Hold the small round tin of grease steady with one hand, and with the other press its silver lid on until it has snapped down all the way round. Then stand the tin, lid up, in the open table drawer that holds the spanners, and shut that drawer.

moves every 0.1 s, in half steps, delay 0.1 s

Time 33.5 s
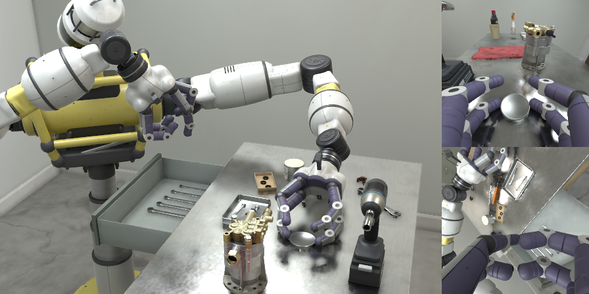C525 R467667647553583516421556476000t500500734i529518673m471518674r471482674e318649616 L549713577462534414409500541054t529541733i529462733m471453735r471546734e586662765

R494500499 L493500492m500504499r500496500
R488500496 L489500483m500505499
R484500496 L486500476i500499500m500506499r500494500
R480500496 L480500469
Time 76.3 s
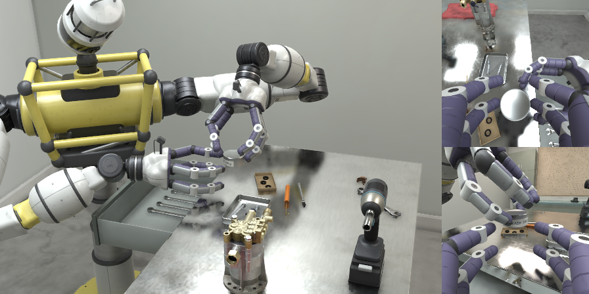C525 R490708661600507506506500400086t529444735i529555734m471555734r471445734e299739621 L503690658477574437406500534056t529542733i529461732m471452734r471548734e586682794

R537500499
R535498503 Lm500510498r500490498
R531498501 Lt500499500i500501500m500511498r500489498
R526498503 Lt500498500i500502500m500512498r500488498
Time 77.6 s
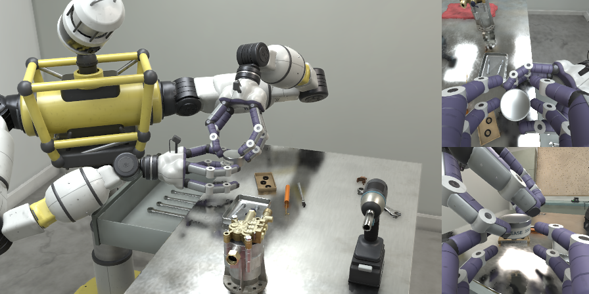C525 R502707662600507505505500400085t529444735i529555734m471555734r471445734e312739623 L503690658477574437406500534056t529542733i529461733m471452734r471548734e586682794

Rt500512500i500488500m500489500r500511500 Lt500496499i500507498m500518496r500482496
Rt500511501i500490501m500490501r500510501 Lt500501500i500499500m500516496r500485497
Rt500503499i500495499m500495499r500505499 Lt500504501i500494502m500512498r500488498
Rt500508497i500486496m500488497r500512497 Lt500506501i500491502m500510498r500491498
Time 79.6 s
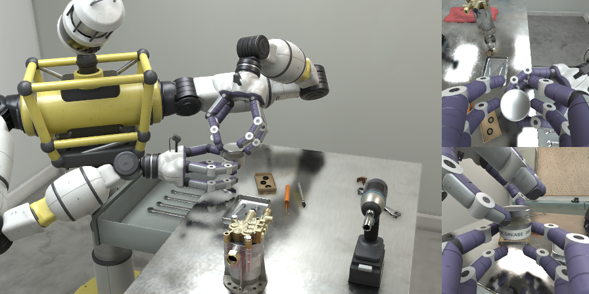C525 R502707662600507505505500400065t529455735i529545735m471530732r471470732e312739623 L503682658477574437406500534044t529537732i529468731m471453734r471548734e586677791

L498512499t500502500i500497501m500514497r500485497
L500524500t500505501i500493502m500511498r500489498
L502526501t500506501i500492502m500509498r500490498
L500524500t500504501i500495501m500510498
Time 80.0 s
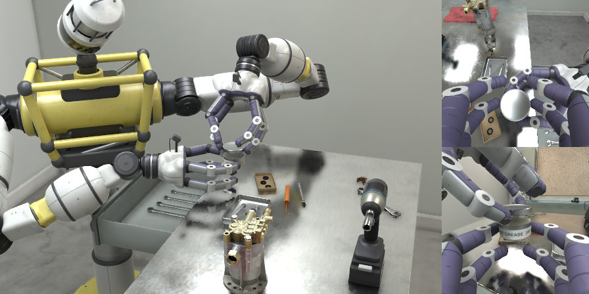C525 R502707662600507505505500400065t529455735i529545735m471530732r471470732e312739623 L503684658477574437406500534049t529539732i529465732m471452734r471548734e586679792

L500518500t500500501i500499500m500512498r500488498
Lt500496499i500506498m500517496r500483496
L500502500t500494499i500508498m500519496r500481496
L500500500t500496499i500506499m500518496r500482496
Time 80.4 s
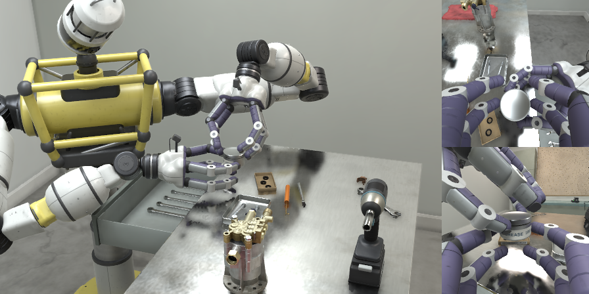C525 R502707662600507505505500400065t529455735i529545735m471530732r471470732e312739623 L503687658477574437406500534051t529540733i529464732m471452734r471547734e586681793

Rt500510498i500485497m500501500r500499500 Lt500499500i500501500m500516497r500484497
Lt500504500i500495501m500513497r500488497
L500504500t500505501i500493501m500510498r500490498
Ri500484497 L499506502t500505501i500493501m500509498r500491498
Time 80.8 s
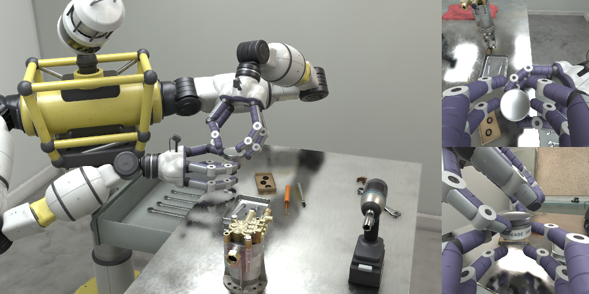C525 R502707662600507505505500400065t529455735i529545735m471531732r471470732e312739623 L503688658477574437406500534047t529539732i529467731m471452734r471547734e586681793

Rt500511498m500499500r500501500 L499510502t500501501i500498501m500512498r500488498
Rm500499499 L500510500t500497499i500504499m500516496r500484496
L500512500t500494499i500508498m500519496r500482496
L500514500t500496499i500506498m500518496
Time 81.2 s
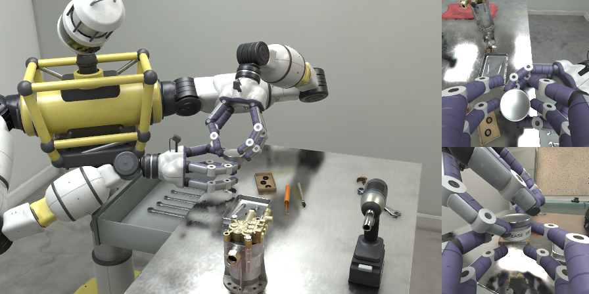C525 R502707662600507505505500400065t529455735i529545735m471530732r471470732e312739623 L503689658477574437406500534052t529541733i529463732m471452734r471547734e586682794

Rt500510497i500485496m500501500r500499500 L499514502t500499500i500502500m500516497r500484497
Ri500485497m500502501 L500512500t500502500i500497501m500514497r500486497
Rt501510498 Lt500504501i500495502m500512498r500488498
Rm500500501 Lt500504501i500494501m500511498r500490498
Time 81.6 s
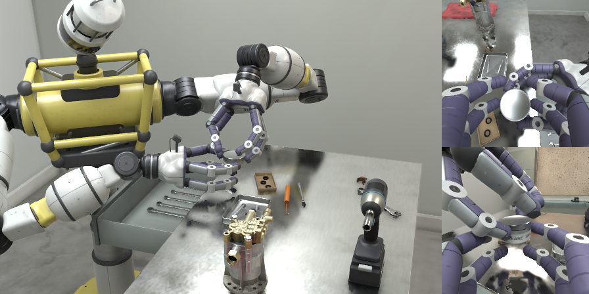C525 R502707662600507505505500400065t529455735i529545735m471530731r471470732e312739623 L503691658477574437406500534044t529537732i529468731m471452734r471547733e585683794

Rt501511497i500483496m500498499r500502499 Li500497501r500489498
Rm500498499 Lt500499500i500501500m500513498r500487498
Ri500484496r500501500 Lt500498499i500503499m500514497r500485497
Lt500497499i500504499m500515497r500484497
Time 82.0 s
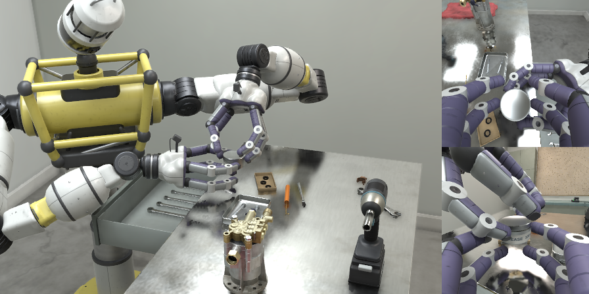C525 R502707662600507505505500400065t529455735i529545735m471529731r471471731e312739623 L503691658477574437406500534051t529540733i529464732m471453734r471548734e585683794

Rt500512497i500483496m500499500r500501500 Lt500499499i500502499r500485497
L499500502m500514497
L499490502i500499500
L500482500
L500478500
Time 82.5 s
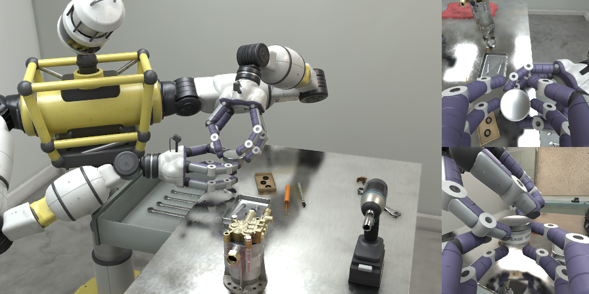C525 R502706662600507505505500400065t529455735i529545735m471529731r471471731e312739623 L503690658477574437406500534047t529539732i529467731m471453734r471548734e586683794

L500482500i500500501
Li500501500m500515497
Rt500511498i500484496m500501500r500499500 Lr500484497
hold
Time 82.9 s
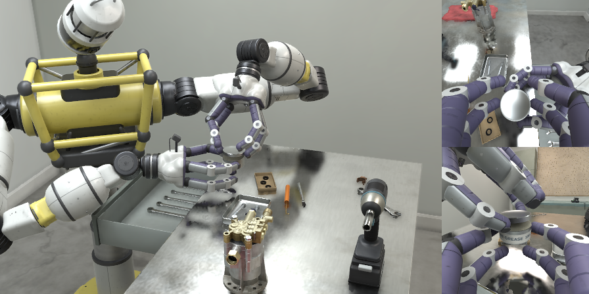C525 R502707662600507505505500400064t529455734i529545735m471529731r471471731e312739623 L503687658477574437406500534047t529539732i529466731m471453734r471548734e586681793

Lr500485497
L500496500
L500488500
R491500495499502502500 L492478493500498500500
R475498484500506504500 L479472480500494500500
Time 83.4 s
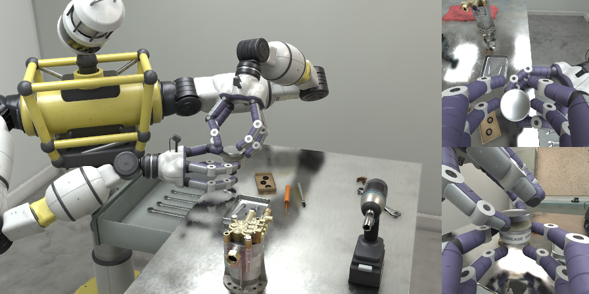C525 R502707662600507505505500400065t529455735i529545735m471529731r471471731e311739623 L503685658477574437406500534047t529539732i529467731m471453734r471548734e586679792

R453496470501512510500 L462474461501490498500
R432496457500516516500e455472478 L443482442501486498500
R422496447500520521500e449458472 L434492428500482500500e488380416
R420496441502522522500e453452473 L434500421498478499500e480382407
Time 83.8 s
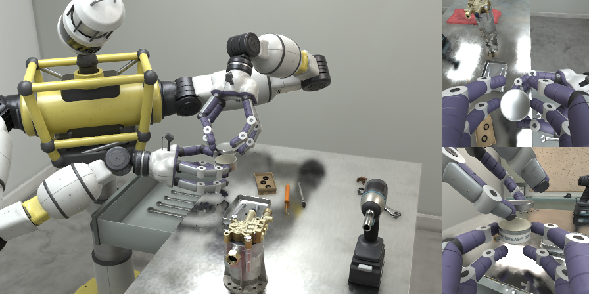C525 R493707656599514497497500400065t529455735i529545735m471529731r471471731e305737621 L496681650482575436404500528047t529539732i529467731m471453734r471548734e585664784

R427498438504524522500e461444472 L440506418497476501500
R431500431504524522500e467440473 L445510412497474501500
R437500427505524525500e477438476 L453512411497474501500
R444506431506524523500e485444481 L461516425497478501500
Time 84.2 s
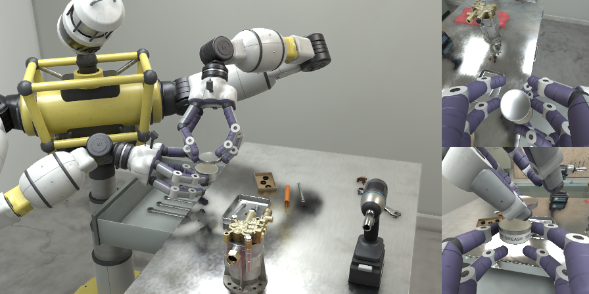C525 R475707640593529480479501402065t529455735i529545735m471529731r471471731e295725615 L483682630495575434400500507047t529539732i529467731m471453734r471548734e576632757

R454514441505522521500 L471520444496482500500
R471532462503514515500 L484526471496488500500
R487542477501508510500 L493530487496494500500
R498550492 L496534498497498501500
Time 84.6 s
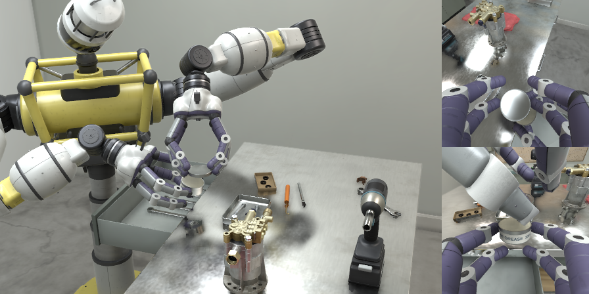C525 R466712629586541470467501406065t529455735i529545735m471530731r471471731e292721613 L478686620504575434400500495047t529539732i529467731m471453734r471548734e570623746

R502548496 L499536502499498502500
R501538498 L497534501
R503526499 L499532502500498500500e501510489
R502520501 L499534502500496500500e500510484
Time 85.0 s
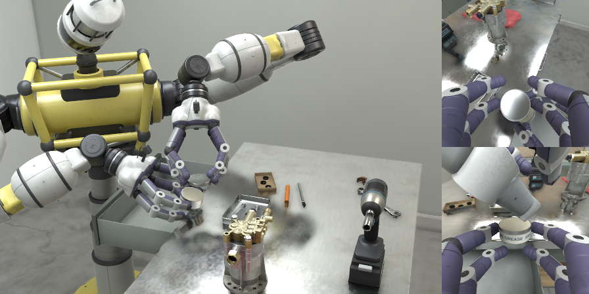C525 R467721628585542469466500406065t529455735i529545735m471530731r471471731e291726615 L477694620504575433400500493047t529539732i529467731m471453734r471548734e570625744

R500514500 L497534501
R498510499 L497532501500498500500
R497508501 L497528501500498500500
R500508500 L499522502500498500500
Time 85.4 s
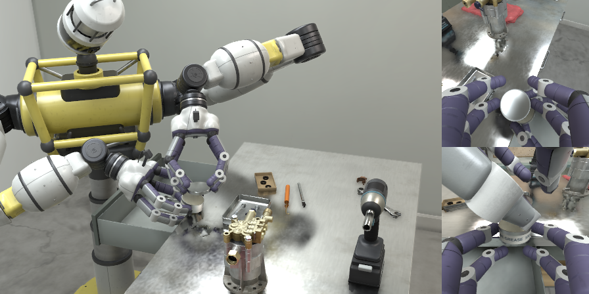C525 R467724628585542469466500406065t529455735i529545735m471530731r471471731e290728615 L477701620506574433400500491047t529539732i529467731m471453734r471548734e570626741

R500506500 L499514502
hold
hold
R500504500
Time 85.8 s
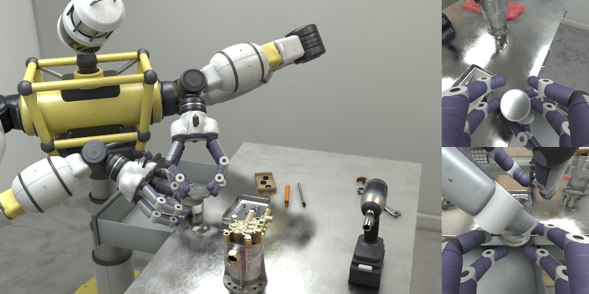C525 R467725628585542469466500406064t529455735i529545735m471530731r471471731e290729615 L477703621507574433401500490047t529539732i529467731m471453734r471548734e570626740

R500506500
R500508500
R501508498
R501508498i499484496
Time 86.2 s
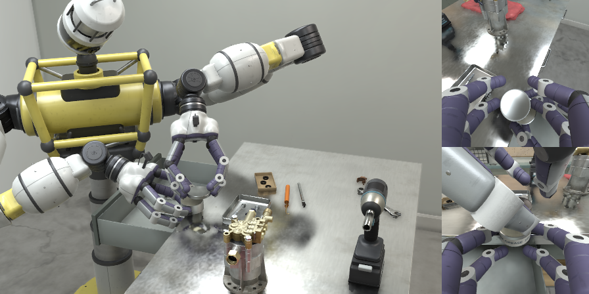C525 R467725628585542469466500406064t529455735i529544735m471530731r471471731e290729616 L477703621506574433401500490047t529539732i529467731m471453734r471548734e570626740

Ri499484496
Ri499484496
Ri499484496
Rt500508498i499488497 L500502500
Rt500503499i500496499 L495506502
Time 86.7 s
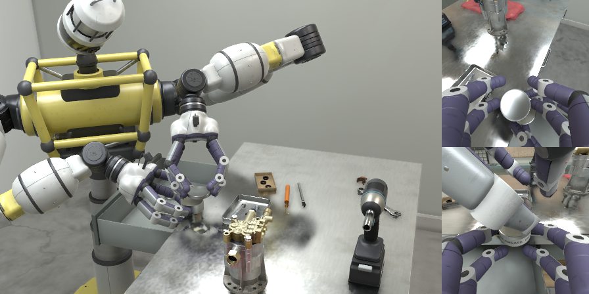C525 R467726628586542469466500406064t529455735i529544734m471530731r471471731e290729616 L477703621506574433401500490047t529539732i529467731m471453734r471548734e570626740

Rt500499500i500501500m500501500r500499500 L487510502503498499500
R500506500 L480514503504498500500
L477516506504500500500
Rt500501500i500499500 L481518506
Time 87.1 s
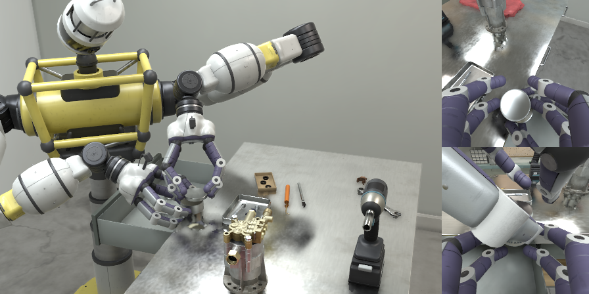C525 R467726628585542469466500406067t529453735i529546734m471530731r471470731e290730616 L474705621507576435401500489047t529539732i529467731m471453734r471548734e568624738

L486516504503502499500e495502484
L492514502
Rt500502500 L496510503
Ri500498500
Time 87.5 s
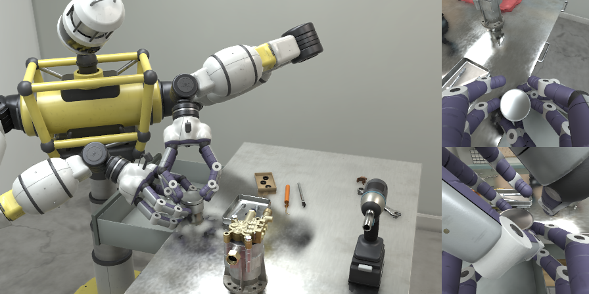C525 R467726628585542469466500406067t530453735i529546734m471530731r471470731e290730616 L471709622507576436401501490047t529539732i529467731m471453734r471548734e566624734

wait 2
L499502502
Ri500497500
L497504501
Rt499502499 L500504500
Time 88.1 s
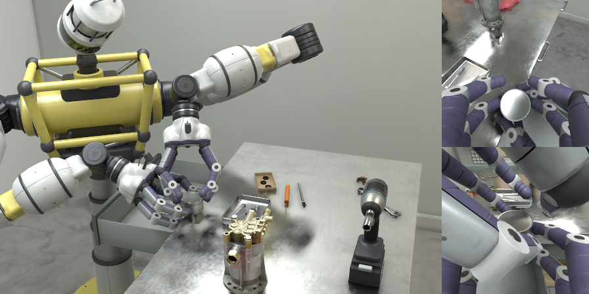C525 R467726628585542469466500406067t530453735i529546735m471530731r471470731e290730616 L471709622507576436401500490047t529539732i529467731m471453734r471548734e566624734

Ri500497500 L500506500
L500506500
Rt500503500
Ri500496500
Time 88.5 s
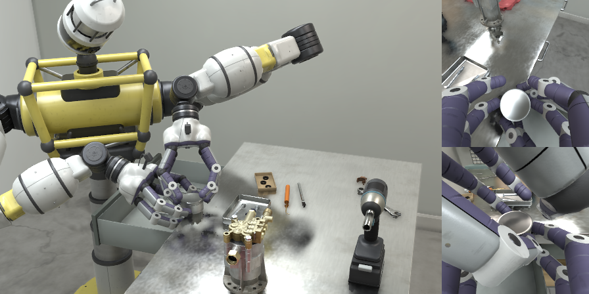C525 R467726628585542469466500406067t529453735i529546735m471530731r471470731e290730616 L471710623507576436401500490047t529539732i529467731m471453734r471548734e566624733

hold
Ri500496499
hold
L501502498
Rt500502499
Ri500495499
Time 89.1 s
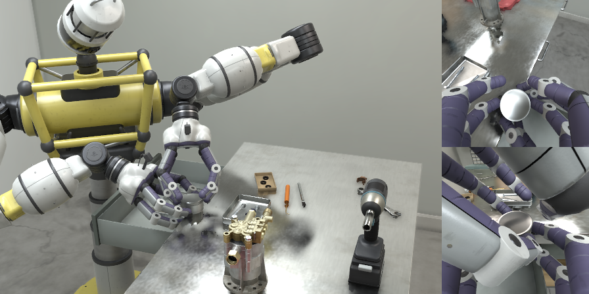C525 R467726628586542469466500406066t529454735i529546735m471530731r471470731e290730616 L471710622507577436401501490047t529539732i529467731m471453734r471548734e566624733

L501504498
Rt500503499
hold
hold
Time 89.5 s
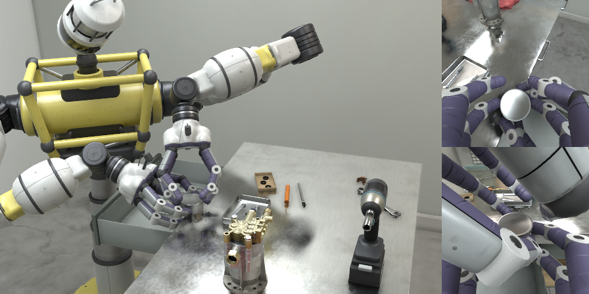C525 R467726628585542469466500406066t529454734i529545735m471530731r471470731e290730616 L471711622507577436401500490047t529539732i529467731m471453734r471548734e566624733

Rt500503500 L500502500
Ri500495499 L500506500
L500508500
L500510500
